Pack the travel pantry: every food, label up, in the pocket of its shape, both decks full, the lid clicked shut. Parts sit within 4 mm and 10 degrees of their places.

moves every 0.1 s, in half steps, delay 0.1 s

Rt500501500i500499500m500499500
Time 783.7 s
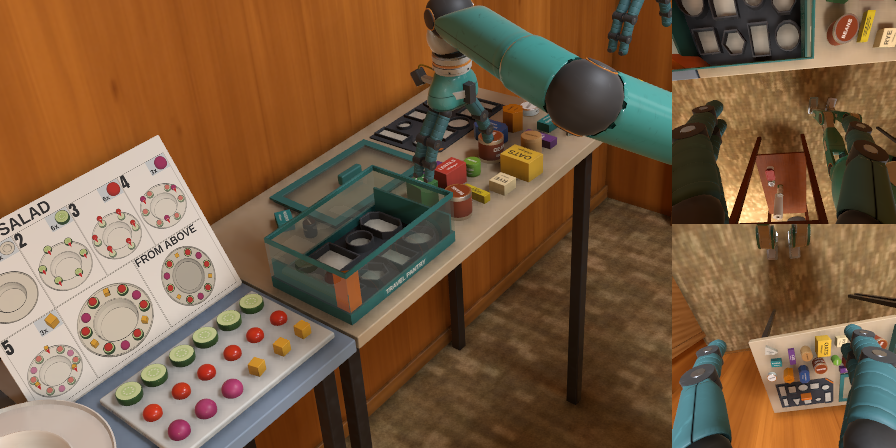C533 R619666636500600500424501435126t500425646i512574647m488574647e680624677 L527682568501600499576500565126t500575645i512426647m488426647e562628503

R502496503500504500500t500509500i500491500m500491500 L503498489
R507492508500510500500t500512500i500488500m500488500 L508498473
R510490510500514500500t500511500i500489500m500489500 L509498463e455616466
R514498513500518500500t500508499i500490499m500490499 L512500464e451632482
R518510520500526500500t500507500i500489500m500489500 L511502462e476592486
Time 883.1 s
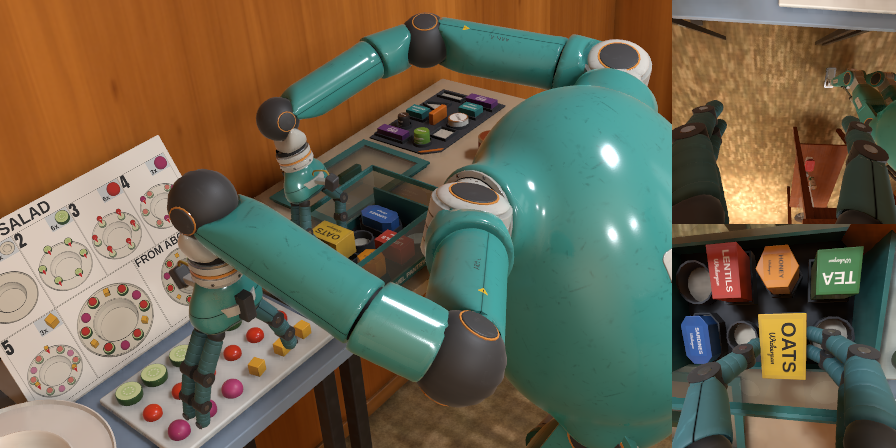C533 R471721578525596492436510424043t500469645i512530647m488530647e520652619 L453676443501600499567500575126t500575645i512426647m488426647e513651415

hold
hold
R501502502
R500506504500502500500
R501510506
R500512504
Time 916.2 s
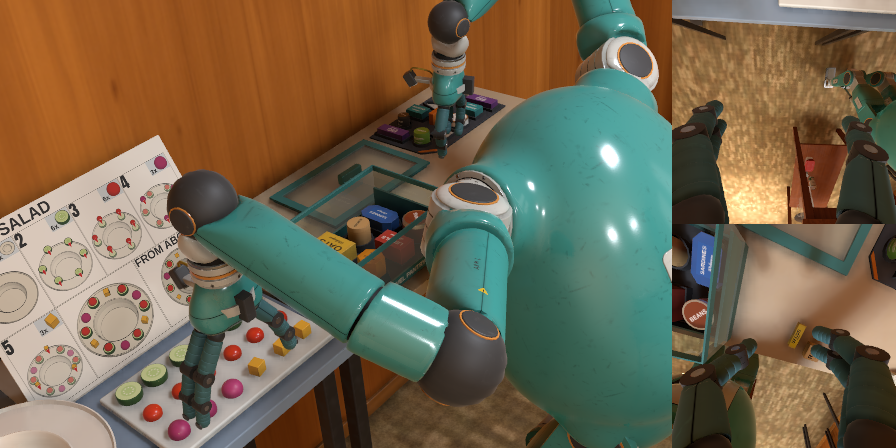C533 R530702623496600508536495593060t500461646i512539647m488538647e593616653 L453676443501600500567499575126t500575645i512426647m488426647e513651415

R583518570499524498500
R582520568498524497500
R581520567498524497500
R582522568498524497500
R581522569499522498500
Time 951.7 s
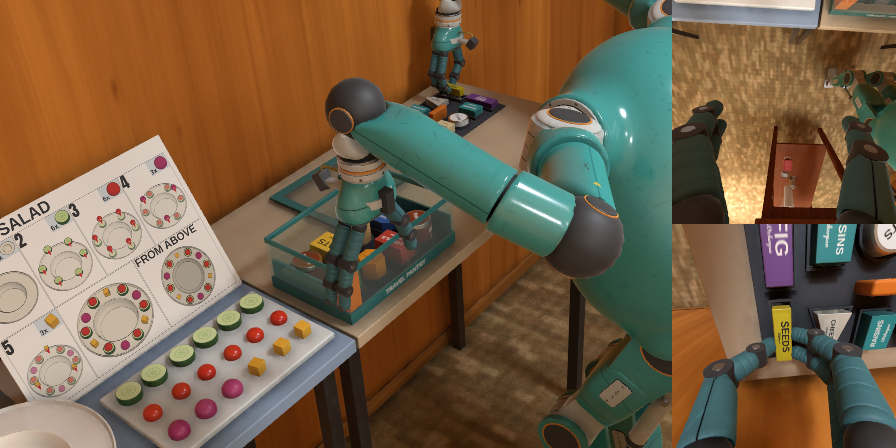C533 R537729737494600495434493426012t500484645i512514646m488514646e606653709 L493676489501600499567500574126t500575645i512426647m488426647e552651461

R500510500t500514494i500488496m500488496
R498508501t500507497i500495498m500495498
Rt500499500i500501500m500501500
R500502500t500498500i500502500m500502500
Rt500497500i500503500m500503500
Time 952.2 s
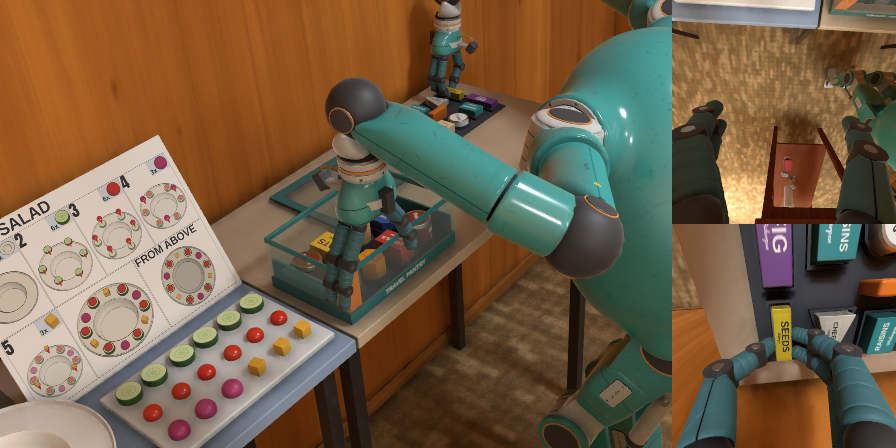C533 R537732737494600495434492426014t500483645i512515646m488514646e606654709 L493676488501600499567500574126t500575645i512426647m488426647e552651461

hold
Rt500498500
hold
hold
Rt500499500
Rt500499500
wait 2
R500482500500502500500t500499500i500501500m500501500
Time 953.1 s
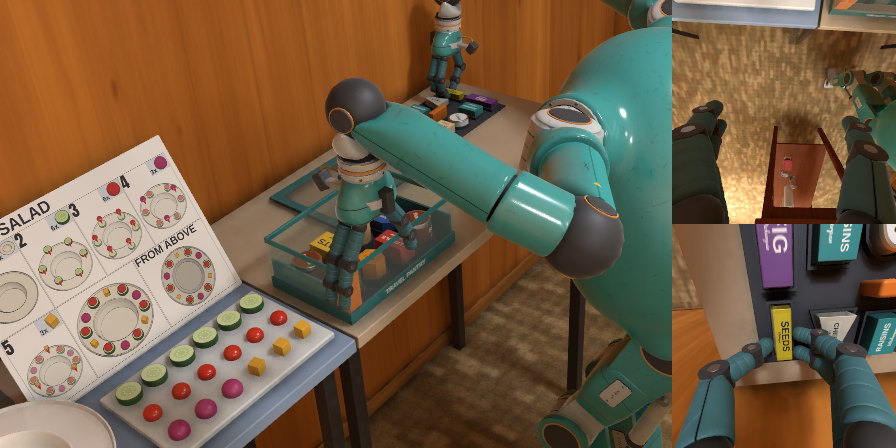C533 R537732737494600495434493426020t500480645i512517646m488517646e606654709 L493676489501600499567500574126t500575645i512426647m488426647e552651461

R501462497500508500500e505472497
R503444489500524500500i500502500m500502500e511458496
R505442481502540499500i500502500m500502500e519456496
R505452481501550497500i500502500e518462495
R509474479501556497500e511468496
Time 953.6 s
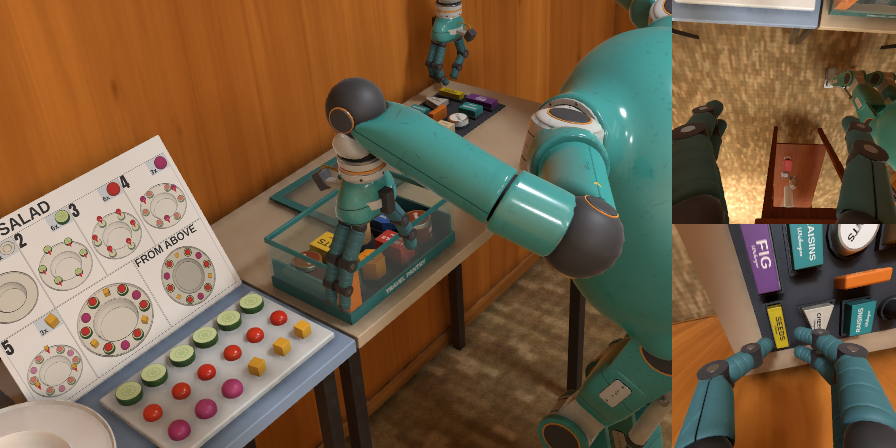C533 R538721735493600497422493438023t500479645i512519646m488519646e609646709 L493676488501600500567500574126t500575645i512426647m488426647e552651461

R506482478501556497500m500501500e509472495
R508488477499556498500e510474494
R507494475499556498500
R507498475499556498500
R509504474498556497500
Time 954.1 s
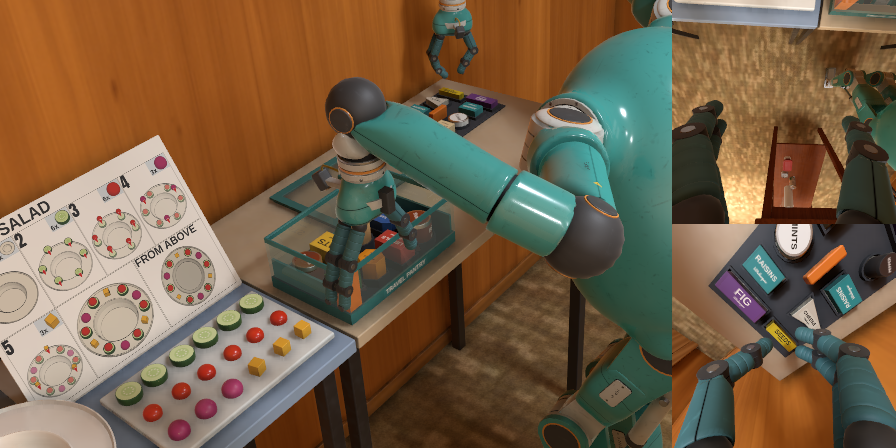C533 R540716729495600500401495487024t500479645i512520647m488520646e612639707 L493676488501600500567500574126t500575645i512426647m488426647e552651461

R509502474499558498500
R509506474499558498500e501480493
R510508474499556498500e497480490 Le502498499
R508508470499554498500
R510514469498550497500
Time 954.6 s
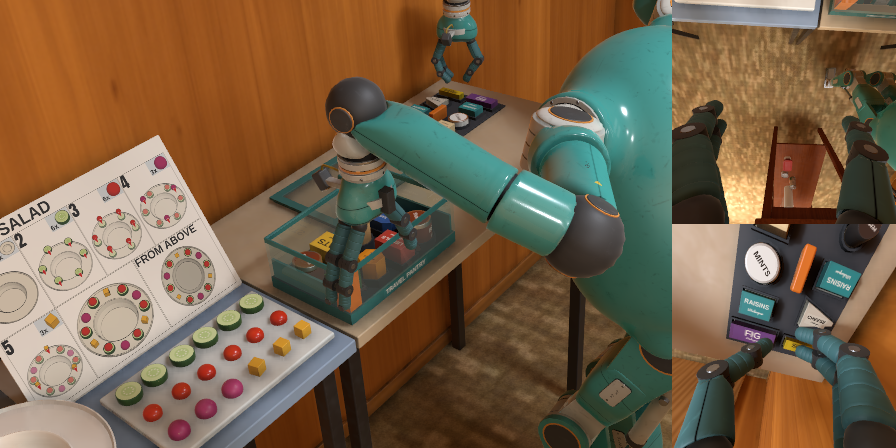C533 R542717722497600501409497540024t500479645i512520647m488520646e613634706 L493676488501600500567500574126t500575645i512426647m488426647e552650460

R509506472499540498500
R510506474499526498500
R506502485500514500500
hold
hold
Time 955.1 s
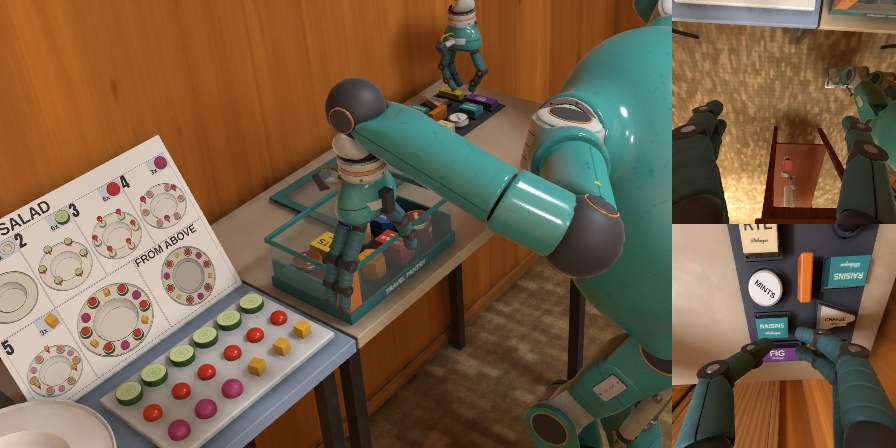C533 R545720715500600501426499567024t500479645i512520647m488520646e613632705 L493676488501600499567500574126t500575645i512426647m488426647e552650461

B500501500
B502505500
B506513501
B510521501
B512526501
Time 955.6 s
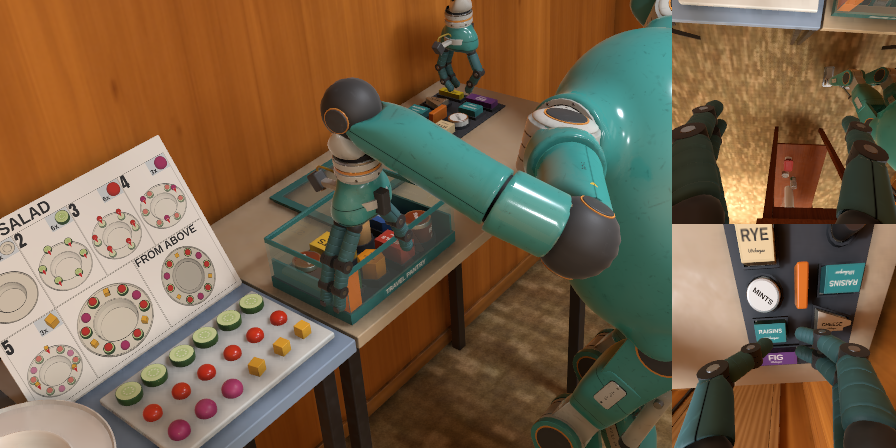C533 R542720713499600501426499567024t500479645i512520647m488520646e611632704 L490676487501600499567500575126t500575645i512426647m488426647e550650459

B512526501
B510523502
B507516501
B504508500
hold
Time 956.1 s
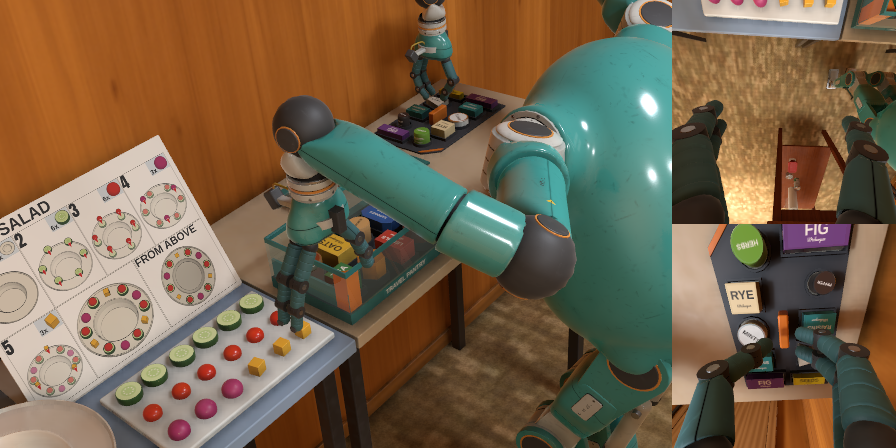C533 R528720707500600501426499567024t500479645i512520647m488520646e597632698 L477677481501600500566499575126t500575645i512426647m488426647e538650453

hold
hold
hold
hold
hold
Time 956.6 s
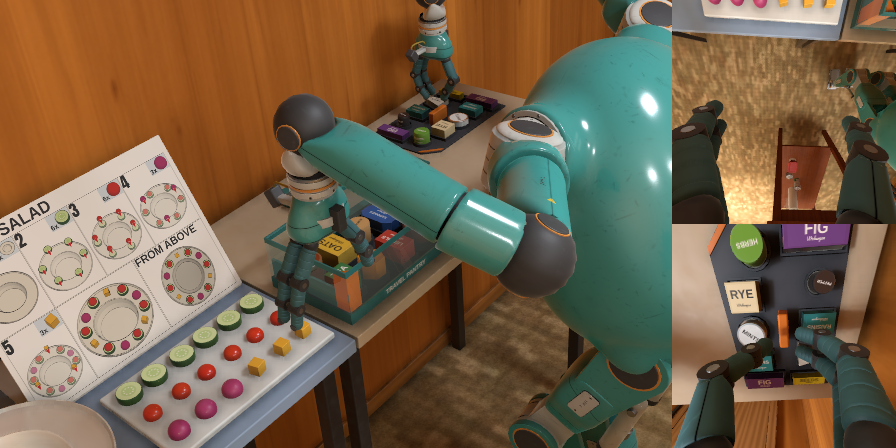C533 R529720708499600501426499567024t500479645i512520647m488520646e597632698 L478676481501600499566500575126t500575645i512426647m488426647e537650453

hold
R501516502
R501532502497500499500
R503538501
R500536500t500503500i500496500m500496500
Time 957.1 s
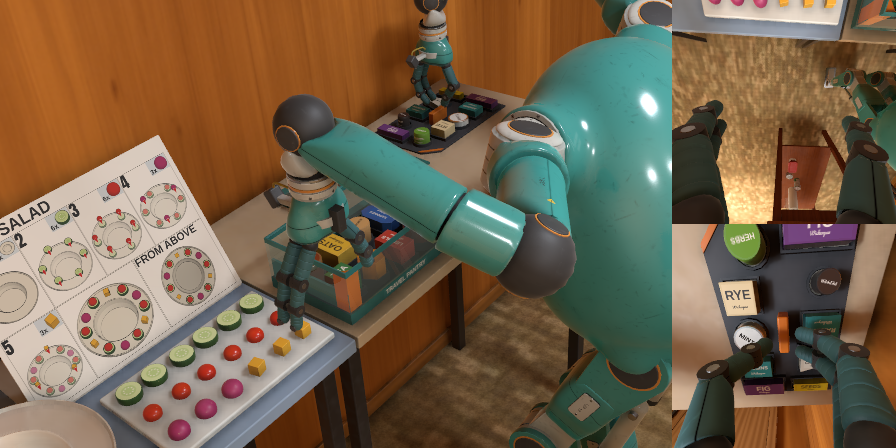C533 R529724708500600500426500567024t500479645i512520647m488520646e596634699 L478676481501600499566500575126t500575645i512426647m488426647e537650453

R500528500i500495500
R500520500t500504500m500496500
Rt500504500i500495500m500496500
Ri500495500m500496500
Rt500504500i500495500m500496500
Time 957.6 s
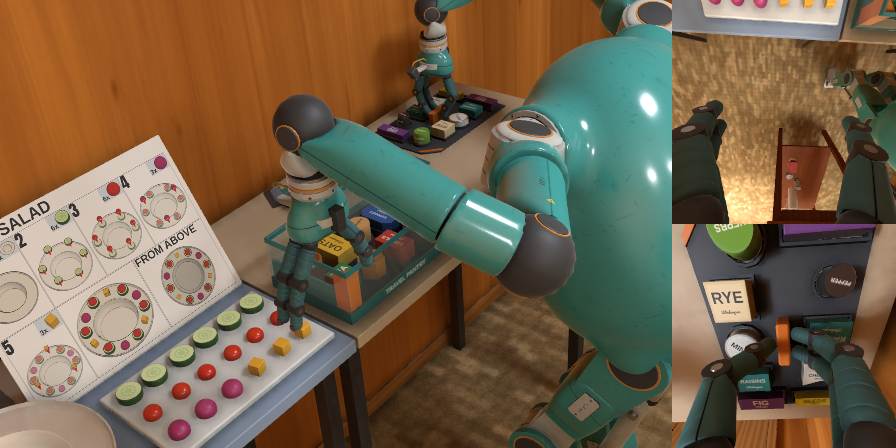C533 R529730708500600500426500567014t500483645i512515647m488516646e595637700 L477676481501600499566500575126t500575645i512426647m488426647e537650453

Ri500495500m500496500
Rt500499500i500500499m500495500
Rt500504499i500495498m500497499
Rt500513494i500489495m500490496
Rt500522489i500482492m500485492
R502498499t500523488i500481492m500483492
R501480497m500483492
R497458490e505474493
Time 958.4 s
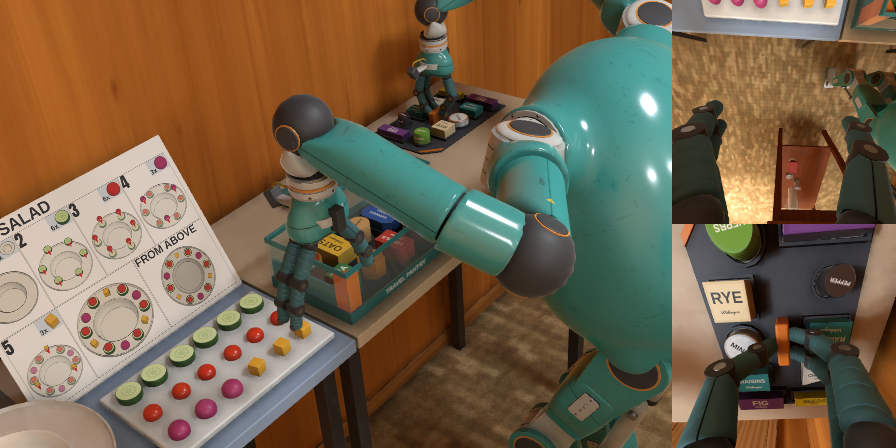C533 R529730708500600500426500567008t500486644i512511646m488512646e595637700 L477676481501600499566500575126t500575645i512426647m488426647e537650453

R487434473e499460482
R482420453
R476424433
R472430422
R469444412
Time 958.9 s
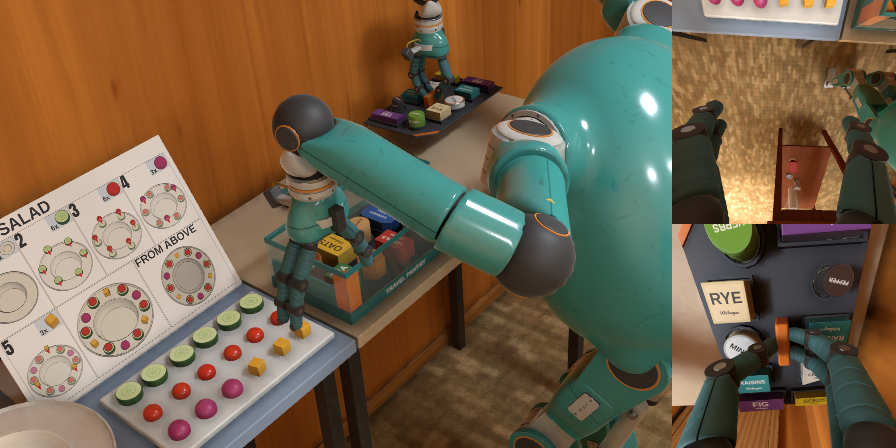C533 R526713698500600500426500567008t500486644i512511646m488512646e595628695 L477676481501600499566500575126t500575645i512426647m488426647e537650453

R466454407e466464464
R466460404e461466460
R467466401e459472459
R466470400e457478460
R464472399e456476454
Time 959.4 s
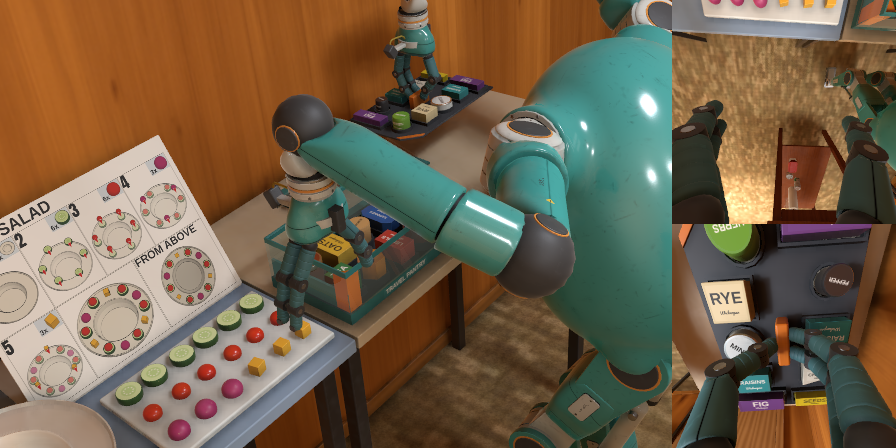C533 R517702673500600500426500567008t500486644i512511646m488512646e586619686 L477676481501600499566500575126t500575645i512426647m488426647e537651454

R464478401e452482451
R466482400e453486449
R465480398498500501500e453488446
R465484398e451492442
R464486399e450494436
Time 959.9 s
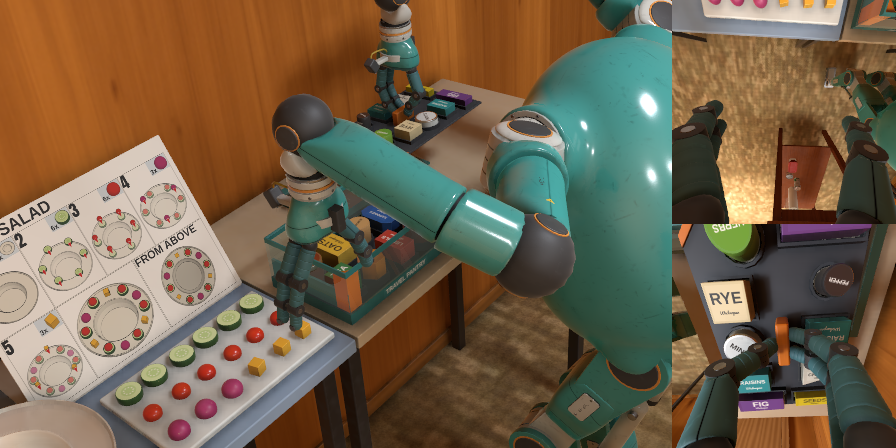C533 R508696644500600500426500567008t500486644i512511646m488512646e573614672 L477676481501600499566500575126t500575645i512426647m488426647e537650453

R466490400e453500437
R466492400e455506436
R465492398e451520442
R465494398e452524440
R466500400e456520426
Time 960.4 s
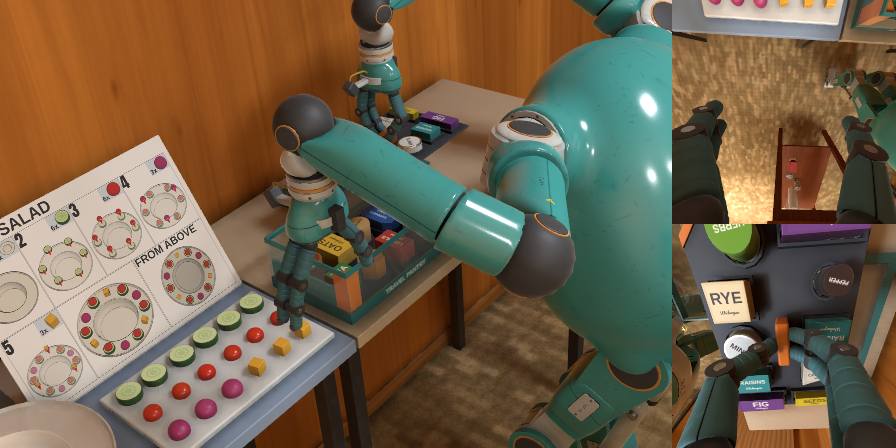C533 R498694616500600500426500567008t500486644i512511646m488512646e559616654 L477676481501600499566500575126t500575645i512426647m488426647e537650453

R465502398e461522419
R465504398e460538426
R466508404e460550429
R469512412e470546427
R480514436e482530439
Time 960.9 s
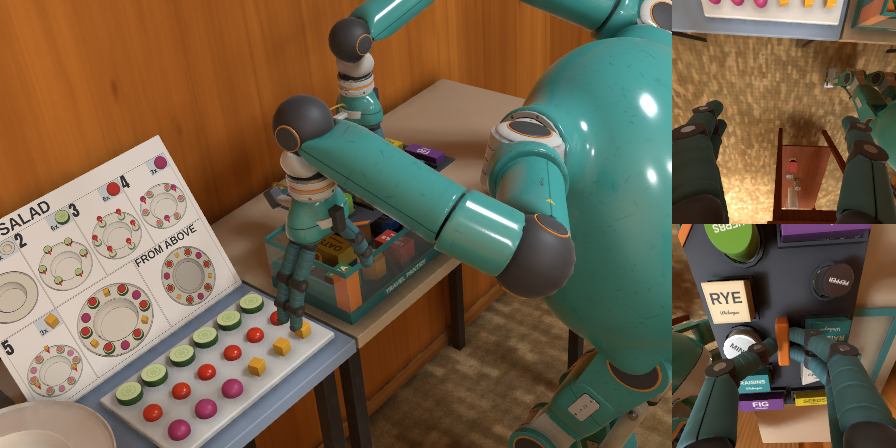C533 R489696588500600500426500567008t500486644i512511647m488512646e548625633 L477676481501600499566500575126t500575645i512426647m488426647e537651454

R489516460e490520462
R495510482e495512482
R496506493e500504491
R496500498e500502496
Re502498499
